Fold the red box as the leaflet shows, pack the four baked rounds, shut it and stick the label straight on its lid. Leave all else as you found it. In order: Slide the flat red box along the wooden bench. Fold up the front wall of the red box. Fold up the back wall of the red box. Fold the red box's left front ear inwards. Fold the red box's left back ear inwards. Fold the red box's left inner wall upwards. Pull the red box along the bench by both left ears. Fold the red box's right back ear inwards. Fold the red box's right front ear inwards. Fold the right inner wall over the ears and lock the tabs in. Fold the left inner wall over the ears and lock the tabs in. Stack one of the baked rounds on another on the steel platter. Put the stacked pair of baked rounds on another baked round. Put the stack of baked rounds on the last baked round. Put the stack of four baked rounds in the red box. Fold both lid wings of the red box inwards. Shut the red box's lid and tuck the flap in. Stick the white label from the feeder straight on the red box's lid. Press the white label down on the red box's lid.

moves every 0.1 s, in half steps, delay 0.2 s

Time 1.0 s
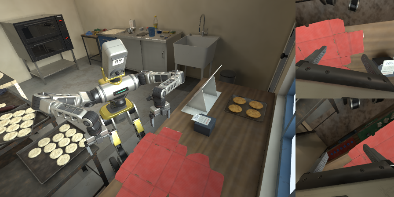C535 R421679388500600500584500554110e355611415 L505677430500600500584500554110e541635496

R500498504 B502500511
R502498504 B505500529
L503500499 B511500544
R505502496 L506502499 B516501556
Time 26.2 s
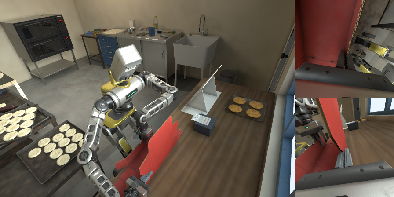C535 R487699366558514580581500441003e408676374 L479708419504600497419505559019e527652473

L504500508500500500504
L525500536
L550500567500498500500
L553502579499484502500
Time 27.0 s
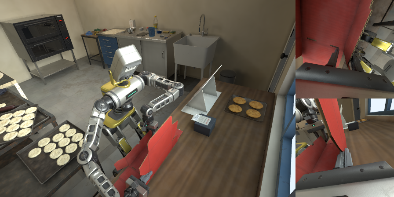C535 R487699366558514580581500441003e408676374 L489708437504600496411505545033e542652488

L502504544499440502470
L502502527500462500500
R501502498
hold
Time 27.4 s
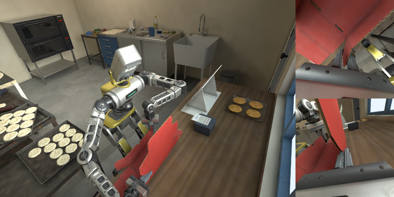C535 R487699366558514580581501441003e408676374 L490709446505600496400505503003e545653493

L501504506502508504500
L513502502503538502500
L528502499506572502500
L536502492504590501500
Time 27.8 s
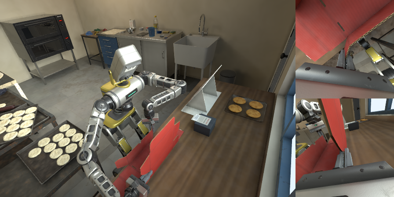C535 R488699367558514580581501441003e408676374 L491708446506600496400506505002e545653493

L536502485504594501500
L533502479503594500500
L529502474503592500500
L524502468504592498500
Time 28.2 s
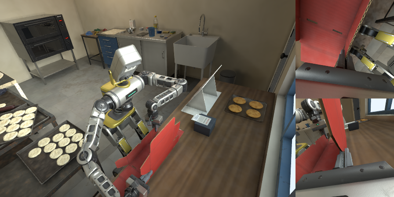C535 R488699367558514580581501441004e408676374 L498708444504600497423505564002e547651496

L519502464504594498500
L511502461502594497500
L505502459502594497500
L498502459504592495500
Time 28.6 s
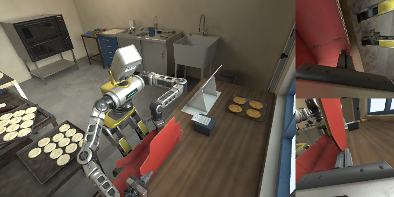C535 R488699366559514580581501441003e408676374 L502708438503600497472504596002e546651495

L490502460504592495500
L483502462502592497500
L478504466502590497500
L473504470502590497500
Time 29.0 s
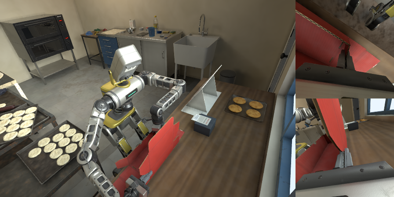C535 R487699366559514580580501441003e408676374 L501708429503600498547501588002e541650488

L469504474501590496500
L466504479501590496500
L462504484501590496500
L460504490502590497500
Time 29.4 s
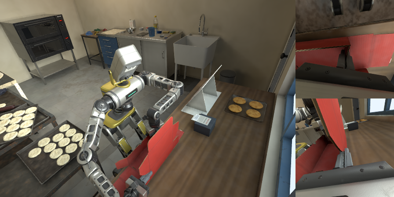C535 R487699366559514580580500440003e408676374 L495708424503600497592498539002e537650482

L461506496502584497500
L475504496502552497500
L491504496500512497517
L511504496497464500500
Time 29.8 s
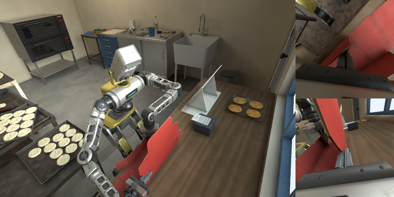C535 R487699365559514580580500441003e408676374 L488708423504600497598495480003e533649478

L531502498495420504522
L542498507495398504500
L541492515495394504504
L539478521496396502500
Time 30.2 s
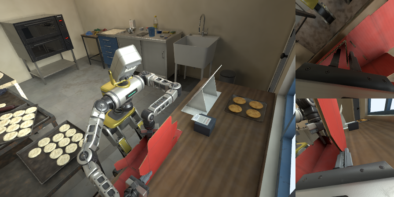C535 R487699366558514580581500441003e408676374 L492708423504600497598496517026e536649481

L532460524498404503500
L518440519498434503500
L506430512499464502500
L502440507500484500500
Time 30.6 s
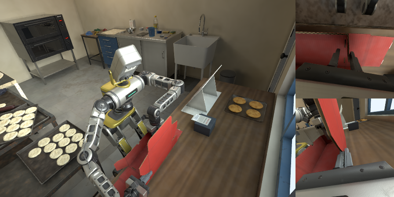C535 R487699366558514580581500441003e408676374 L499703427504600497567499574030e540647486

L502460504500492500500
L502482501
L500494500
L500500500
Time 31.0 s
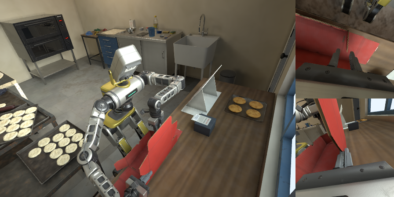C535 R487699366558514580581500441003e408676374 L500691428504600496553501585030e541641488

hold
L506504502497498500490
L539514511475494506500
L575522523452490514481
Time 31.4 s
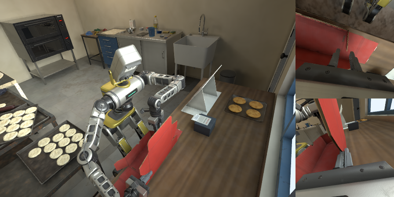C535 R487699366558514580581501441003e408676374 L500690429504600497553501585030e541641488

L592524531441490519500
L591524528440490517490
L591528518440490517500
L594530505441490519500
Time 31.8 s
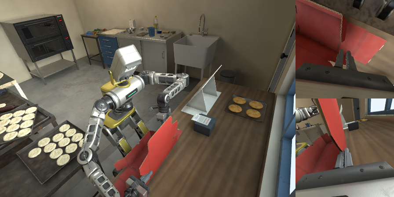C535 R487699366558514580581501441003e408676374 L515695433495593463545535582000e555652521

L586534479451494516500
L569536454463498513500e490540530
L534532438476500509500
L498520436485500504500
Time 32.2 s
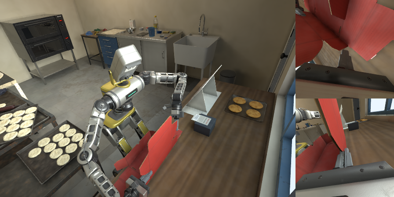C535 R487699366558514580581501441003e408676374 L534701432488570430534569564000e554665541

L464510458495500496500
L441502486504502488500
L430500507513502480500
L428500513519500474500
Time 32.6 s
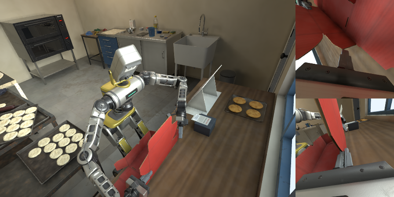C535 R487699366558514580581501441003e408676374 L532705422487564424534574557000e554669534

L429500502526498469500
L434502488530498467500
L439500472533498469500
L448500459533500472500
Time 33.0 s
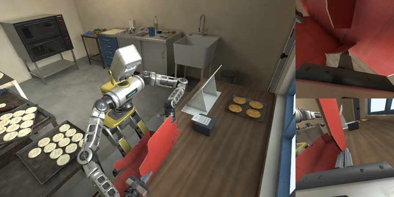C535 R487699366558514580581501441003e408676374 L517705423501576435548557567000e553666518

L461500446530504473500
L475498439525506474500
L495498436518508476500
L513498440513510480500
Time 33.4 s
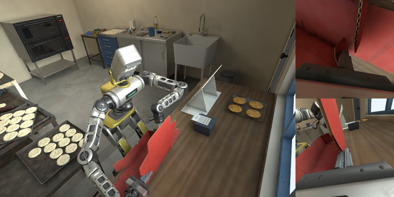C535 R487699366558514580581501442003e408676374 L509705416516586451556533576000e547660497

L513500462507508488500
L502496491
L484482535506500509500
L470464570512500521500
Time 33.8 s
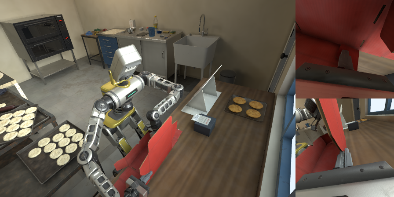C535 R487699366558514580581501441003e408676374 L509705404527587459564515575000e538655484

L481444583511502528500
L501432583509502534500
L524444588503500537500
L543466597495498536500
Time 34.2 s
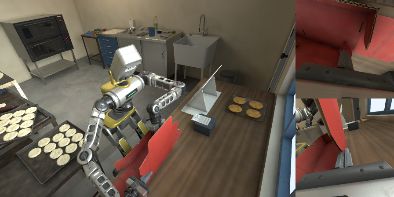C535 R487699366558514580581501441003e408676374 L505698416515592464563519576000e543653490

L556496599486494532500
L563520599482490527500
L564532598479488524500
L564530595479488524500
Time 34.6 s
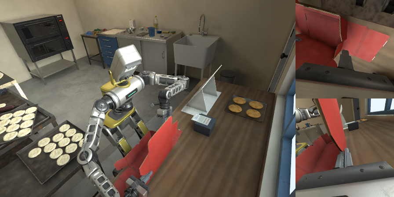C535 R487699366558514580581501441003e408676374 L515691438490591459553540575000e555659526

L557526585482490521500
L549522571484492518500
L536518552489494512500
L523512532492496507500
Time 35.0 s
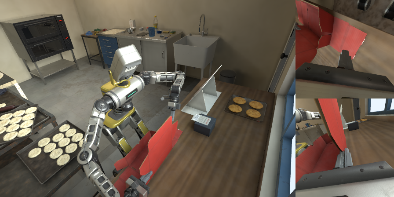C535 R487699366558514580581501441003e408676374 L526696455481582446540557572000e551664554

L511506516
hold
hold
hold
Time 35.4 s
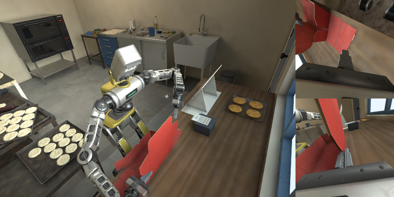C535 R487699366558514580581501441003e408676374 L532699463477577440534564569000e546663568

R498502496506500492500 L507532500498502503500
R494500491513500490500 L513562502494504505500
R496500492512500491500 L505568494
L492554481
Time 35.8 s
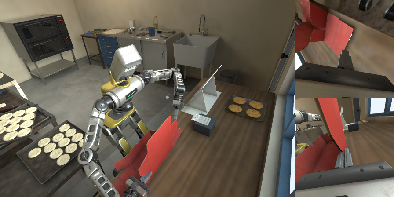C535 R487699365559510580581500441003e409676374 L533703464476576440534565568000e545663569

L476530465
R498506499 L466508455
R498506499498500499500 L466482452504500501500
R500506500497500500500 L471462456507498500500
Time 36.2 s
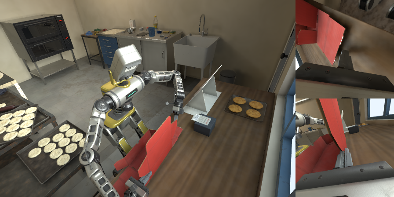C535 R487699365559507581581500441003e410677374 L529713457475575439534566567000e546670563

R505504506497500500500 L472440457508500499500
R507504508495500504500 L474428461511500496500e528474429
R505504506495500504500 L471426459513502492500
R504504505495500504500 L469430455517504488500
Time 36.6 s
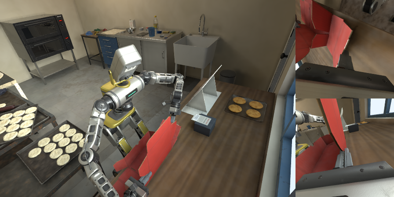C535 R487699365559511580581500441003e409677374 L524703450475578443534562570000e550670553

R502504504 L465438449524506481500
L462448444531506478500
L460458440537508477500
L460468440541510478500
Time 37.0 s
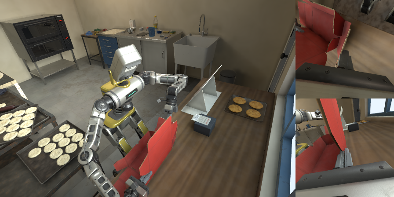C535 R487699366559512580581500441003e409676374 L516688438484590459544543579000e555658523

L461478441543512482500
L463490445541514485510
R502502501496500502500 L466506452530512487508
L470524460518510486535
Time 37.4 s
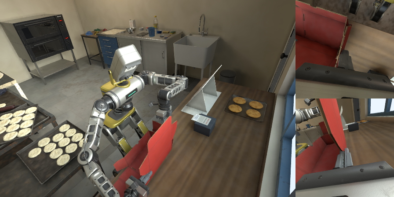C535 R487699366558512580581500441003e408676374 L507683426495599490555511583004e545646493

L482538477504506485500
L493540490494502485527
L498526499493500490500
L502516501496500495511
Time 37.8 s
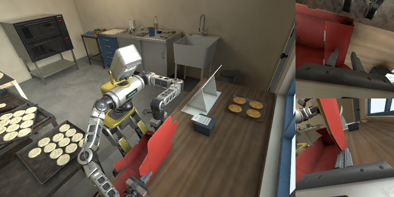C535 R487699366558512580581500441003e408676374 L503689420505600496559500580045e538645483

L506528502493500492500
L512548501489500484500
L516556502486500479500
L519556502485498476497
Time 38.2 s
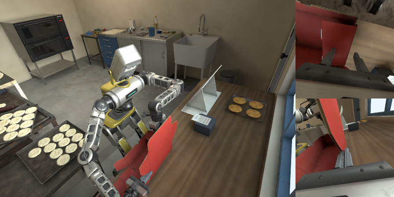C535 R487699366558513580581500441003e408676374 L503694420511599491560501580057e538646484

L520554500484498478500
L524564501488498479500
L530578503494498481500
L535588503502496481500
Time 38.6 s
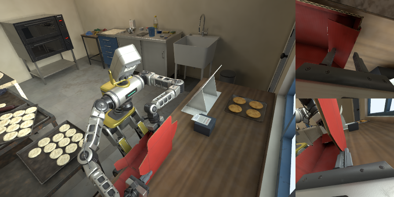C535 R487699366559513580580500441003e409676374 L505700419525593474561505579055e540648486

L532584507509494484500
R502504491500502500500 L496488505505502504497
R500504490
L502494507
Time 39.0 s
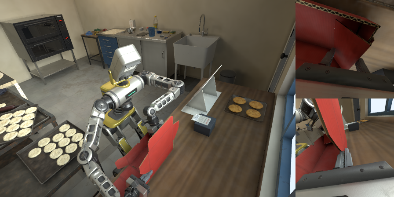C535 R488699367558513580581500441003e408676374 L506704417529590467561509579059e540650486

hold
hold
L502500504506498499510
L502488504518494503500
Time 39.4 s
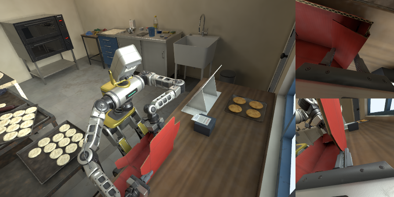C535 R488699366559513580581501441003e408676374 L505701418527591468561509578057e541648487

L501474506528490509511
L497468510526478512500
L494470515518464513508
L492476517510454513500
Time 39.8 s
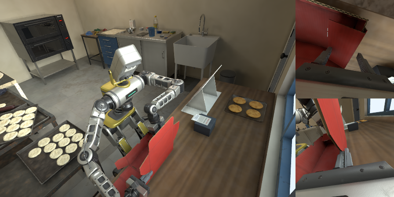C535 R488699366559513580580501441003e408676374 L505697420524596485554500584079e538645484

L488482519506446512508
L482490517504440508500e490486490
L478496516502436504505e486464489
L474500511500434503500e486472489
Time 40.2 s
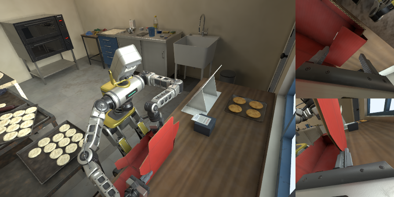C535 R488699366559513580580501440003e408676374 L503693424518598499518498598095e536643482

L474500508498434503504
L470500503499434502500
L469502502499434502500
L471504496498434503500
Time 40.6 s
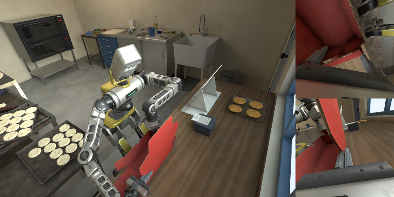C535 R488699366559513580581501441003e408676374 L497692426515599507469498595104e533640479

L473506490495436504500
L477512488494444505500
L483520490492456507500
L490530493488472509500
